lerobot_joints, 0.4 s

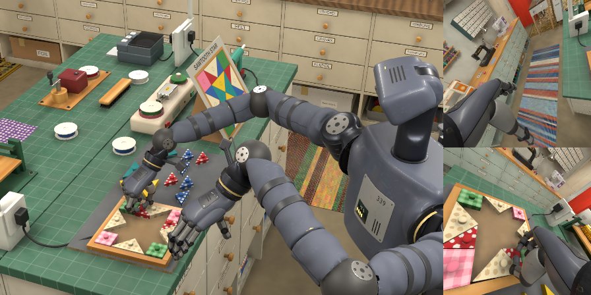R joints 58 76 -70 80 100 -41 -25, 559 -487 885, 3 1 -100, 94 35 3, 2, tips 18 34 106, 19 58 108, 6 45 63, -10 43 56, -22 42 51. L joints 105 17 -78 97 70 -98 76, 536 -7 1171, 0 0 -100, -100 0 0, 96, tips 15 12 123, 21 -106 124, 4 -106 125, -13 -107 122, -28 -104 102. Torso joints 693. Camera 851 926 2064, -30 -78 -56, -94 35 1
{"right_j1.pos": 57.8, "right_j2.pos": 75.7, "right_j3.pos": -70.1, "right_j4.pos": 80.4, "right_j5.pos": 99.8, "right_j6.pos": -40.9, "right_j7.pos": -24.7, "right_grip.pos": 3, "right_thumb_x.pos": 18.0, "right_thumb_y.pos": 33.7, "right_thumb_z.pos": 106.2, "right_index_x.pos": 18.7, "right_index_y.pos": 57.7, "right_index_z.pos": 107.7, "right_middle_x.pos": 6.5, "right_middle_y.pos": 44.6, "right_middle_z.pos": 63.1, "right_ring_x.pos": -9.9, "right_ring_y.pos": 42.9, "right_ring_z.pos": 55.8, "right_little_x.pos": -21.8, "right_little_y.pos": 42.0, "right_little_z.pos": 51.1, "left_j1.pos": 105.5, "left_j2.pos": 17.0, "left_j3.pos": -77.8, "left_j4.pos": 96.6, "left_j5.pos": 70.1, "left_j6.pos": -97.5, "left_j7.pos": 76.1, "left_grip.pos": 100, "left_thumb_x.pos": 15.1, "left_thumb_y.pos": 12.0, "left_thumb_z.pos": 123.1, "left_index_x.pos": 21.1, "left_index_y.pos": -105.7, "left_index_z.pos": 124.2, "left_middle_x.pos": 4.0, "left_middle_y.pos": -106.2, "left_middle_z.pos": 125.3, "left_ring_x.pos": -12.5, "left_ring_y.pos": -106.9, "left_ring_z.pos": 121.6, "left_little_x.pos": -28.1, "left_little_y.pos": -104.4, "left_little_z.pos": 102.2, "t1.pos": 693.4}

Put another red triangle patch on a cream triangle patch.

{"right_j1.pos": 57.7, "right_j2.pos": 75.6, "right_j3.pos": -70.1, "right_j4.pos": 80.3, "right_j5.pos": 99.8, "right_j6.pos": -40.8, "right_j7.pos": -24.8, "right_grip.pos": 10, "right_thumb_x.pos": 18.0, "right_thumb_y.pos": 29.3, "right_thumb_z.pos": 107.4, "right_index_x.pos": 18.1, "right_index_y.pos": 63.2, "right_index_z.pos": 108.0, "right_middle_x.pos": 6.5, "right_middle_y.pos": 44.1, "right_middle_z.pos": 63.7, "right_ring_x.pos": -9.9, "right_ring_y.pos": 41.8, "right_ring_z.pos": 55.9, "right_little_x.pos": -21.2, "right_little_y.pos": 41.2, "right_little_z.pos": 51.8, "left_j1.pos": 105.5, "left_j2.pos": 17.0, "left_j3.pos": -77.8, "left_j4.pos": 96.6, "left_j5.pos": 70.1, "left_j6.pos": -97.5, "left_j7.pos": 76.1, "left_grip.pos": 100, "left_thumb_x.pos": 15.1, "left_thumb_y.pos": 12.0, "left_thumb_z.pos": 123.1, "left_index_x.pos": 21.1, "left_index_y.pos": -105.7, "left_index_z.pos": 124.2, "left_middle_x.pos": 4.0, "left_middle_y.pos": -106.2, "left_middle_z.pos": 125.3, "left_ring_x.pos": -12.5, "left_ring_y.pos": -106.9, "left_ring_z.pos": 121.6, "left_little_x.pos": -28.1, "left_little_y.pos": -104.4, "left_little_z.pos": 102.2, "t1.pos": 693.4}
